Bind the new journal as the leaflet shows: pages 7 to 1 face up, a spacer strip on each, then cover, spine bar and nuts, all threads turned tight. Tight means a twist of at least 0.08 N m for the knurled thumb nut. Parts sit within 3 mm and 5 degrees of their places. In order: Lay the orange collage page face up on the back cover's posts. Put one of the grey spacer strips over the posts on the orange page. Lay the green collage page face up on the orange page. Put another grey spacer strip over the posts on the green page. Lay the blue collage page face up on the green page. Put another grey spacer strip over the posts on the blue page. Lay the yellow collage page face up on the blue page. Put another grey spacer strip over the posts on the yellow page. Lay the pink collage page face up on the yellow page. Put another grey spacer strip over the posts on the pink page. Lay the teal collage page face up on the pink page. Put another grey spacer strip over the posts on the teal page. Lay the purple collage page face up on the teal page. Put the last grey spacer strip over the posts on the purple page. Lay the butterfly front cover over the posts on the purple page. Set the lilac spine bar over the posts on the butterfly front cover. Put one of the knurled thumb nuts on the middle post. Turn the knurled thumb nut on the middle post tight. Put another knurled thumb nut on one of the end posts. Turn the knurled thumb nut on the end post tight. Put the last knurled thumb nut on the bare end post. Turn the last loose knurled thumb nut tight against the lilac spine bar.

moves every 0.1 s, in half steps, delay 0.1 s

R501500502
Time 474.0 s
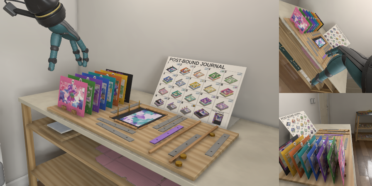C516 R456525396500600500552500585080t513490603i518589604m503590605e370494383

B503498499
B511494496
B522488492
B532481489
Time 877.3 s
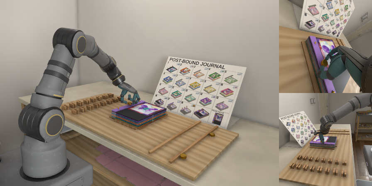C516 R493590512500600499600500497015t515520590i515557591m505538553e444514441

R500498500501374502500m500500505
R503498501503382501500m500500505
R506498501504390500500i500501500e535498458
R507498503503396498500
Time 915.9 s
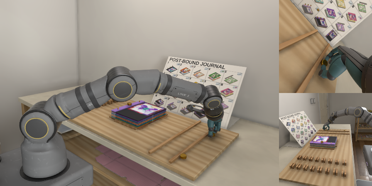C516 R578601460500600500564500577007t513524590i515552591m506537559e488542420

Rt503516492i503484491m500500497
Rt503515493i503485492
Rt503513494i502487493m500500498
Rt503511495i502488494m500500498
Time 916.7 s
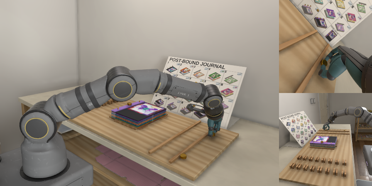C516 R578600460500600500564500577008t514524591i515552592m506537553e488542420

R490420511500496500500
R471402528500486500500
R445410555500472500500
R416440580500458500500
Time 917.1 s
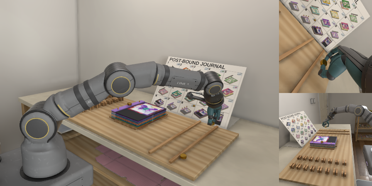C516 R575587463501600500561499579008t515524591i516552592m506538553e486539421

R396472600500446500500i501492496
R383490611498440501500t501507497
R379498616498438501500
R379500616500438500500
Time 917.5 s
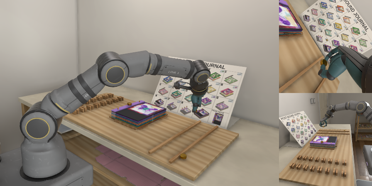C516 R559582478501600500536500593008t515524591i516552592m506538553e481531423

R379500616501438502500
R378500614501436502500
R379500616501436502500
R379502616500436500500
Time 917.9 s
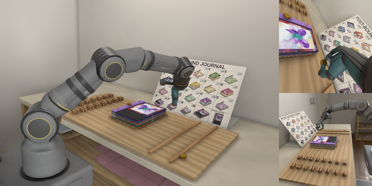C516 R540582497501600500502500600008t515524591i516552592m506538553e478529427

R379502616500438500500
R379500616500438500500
R383510611498440501500
R394530601498444501500
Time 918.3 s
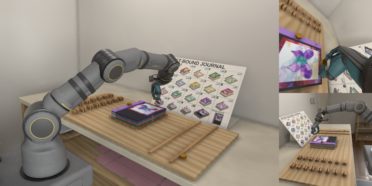C516 R521583516501600500467500594008t515524591i516552592m506538553e477531436

R416538580501456502500
R448528548
hold
R492504505500496500500
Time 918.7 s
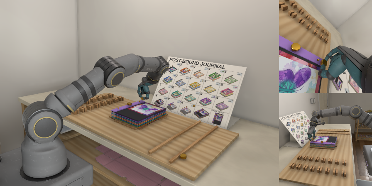C516 R508587528500600500447500585008t515524591i516552592m506538553e476538446

hold
hold
hold
R502498499
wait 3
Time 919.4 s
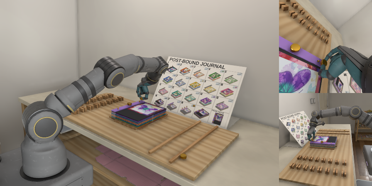C516 R508588528500600500446500584008t515524591i516552592m506538553e476539446

R491500497
R483502492
R481502493
R486504493
hold
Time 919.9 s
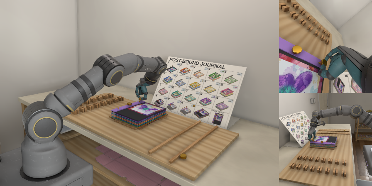C516 R506588528501600500446500584008t515524591i516552592m506538553e475537445

R496506498
R499506498
R500506500
R502504499
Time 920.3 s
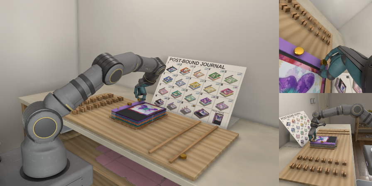C516 R505589527501600500446500584008t515524591i516552592m506538553e475536444

R502504499
hold
R500502500
Rt502508497
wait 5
R500502500501506502500
R502502499501534502500
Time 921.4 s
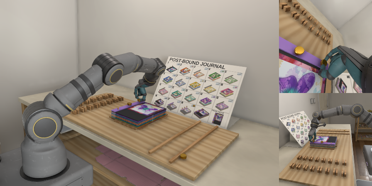C516 R505590527500600500446500584008t515524590i516552592m506538553e475536444

R502502499500570500500
R502500499500604500500
R501500497500622500500
R501500497500626500500
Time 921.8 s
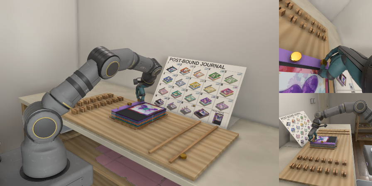C516 R505590527500600500473500596008t515524591i516552592m506538553e471528440

R501500497500624500500
R501500497502618499500t502509496i501491496
R501498497502612499500
R501498497502610499500t502510496
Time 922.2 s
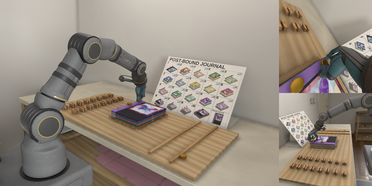C516 R505590527499600498540502592008t515524591i515552591m506538553e456518441

R501498497502612499500i501490496
R501498497501620497500
R501498497501630497500
R500498500500638496500
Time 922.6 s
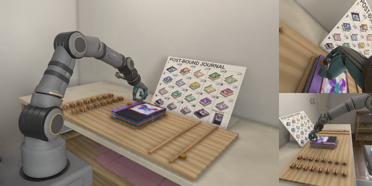C516 R505590526498600499581502559008t515524591i515552591m506538553e443518449

R500498500500642496500
R500498500498640494500
R498498501498630497500t501509496i501493496
R497500499498592497500t501508496i501494497
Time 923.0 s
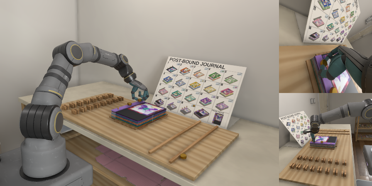C516 R505590526499600501598501478008t515524591i515551592m506538553e438530463

R498500497499552498500t502507496
Ri501494497
R501500497i501494497
hold
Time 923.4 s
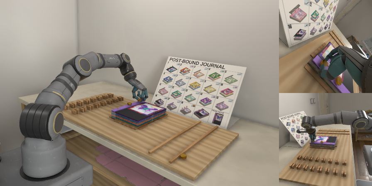C516 R505590526500600501582500443008t515524591i515552592m506538553e443542470

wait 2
Rt500508496i501493496
hold
R502500499500496500500t500504498i501496498
R502500499500490500500t501500500i500499500
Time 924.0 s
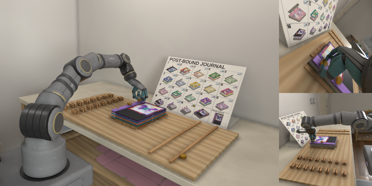C516 R504590526500600500581500441008t516524591i515552592m506538553e443543470

R502500499500470500500t500499500i500501500
R502500499498438501500t500498500i500502500
R503500501500404500500t500497500i500502500
R502500499500378500500t500497501i500503500
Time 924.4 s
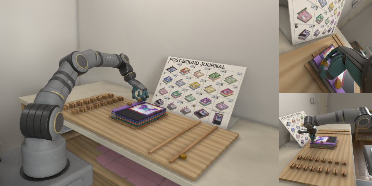C516 R505590526500600500591500459011t516522591i515554592m506538553e440538468

R502500499500362500500t499497500
R499500498501358502500
R500500500503362501500t499500499i499502500m500499503
R500498500503370501500t499502500m500500505
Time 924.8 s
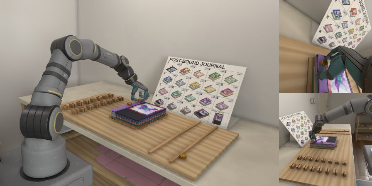C516 R505591526498600499595502531015t516519591i515556592m506538553e438523455

R503494501503378498500t499502500m500500505
R504492502503382498500m500500505
R504492502503384498500m500500504
R504492502504380500500m500500503
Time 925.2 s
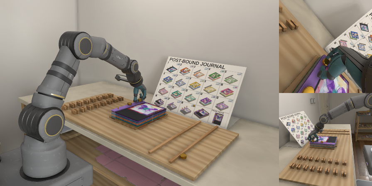C516 R505591526499600498554502584014t515521591i514558592m506537559e449517444

R504492502506372501500
R503490505505362504500
R504490502505360504500m500500501
R504492502505364504500
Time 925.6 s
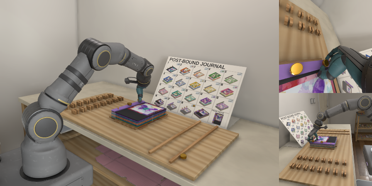C516 R504590527501600497487503599014t515521591i514558592m506537562e465523439

R503496498505380504500
R504500495502418503500
hold
hold
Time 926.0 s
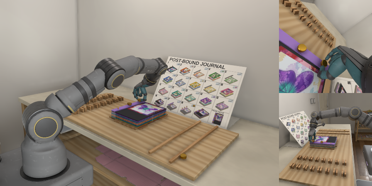C516 R505590527501600500433500574014t515521591i514558592m506537562e476540447

hold
hold
R502498499501502502500t500501500i500498500
R502500499501504502500t500505500i501495500
